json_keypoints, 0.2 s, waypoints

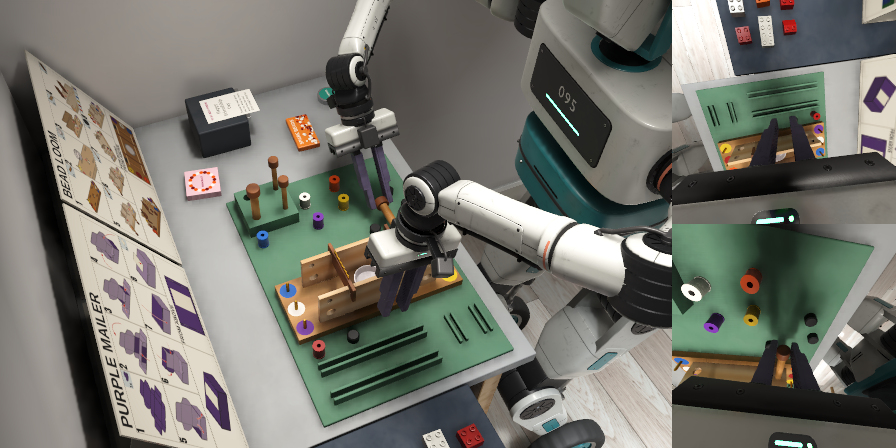R 377 -166 52, -10 49 -87, -99 -8 7, 25. L 472 129 157, 15 1 -99, 99 8 15, 22. Base. Camera 758 681 1114, -20 -60 -78, -95 32 0
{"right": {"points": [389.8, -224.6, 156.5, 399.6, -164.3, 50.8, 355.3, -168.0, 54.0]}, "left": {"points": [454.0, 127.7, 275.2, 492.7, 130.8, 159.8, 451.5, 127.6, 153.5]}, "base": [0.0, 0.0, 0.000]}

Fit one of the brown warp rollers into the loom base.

{"right": {"points": [388.4, -215.8, 156.4, 392.3, -156.0, 51.3, 360.2, -158.6, 53.6]}, "left": {"points": [453.9, 127.7, 275.3, 492.6, 130.7, 159.9, 451.4, 127.5, 153.5]}}
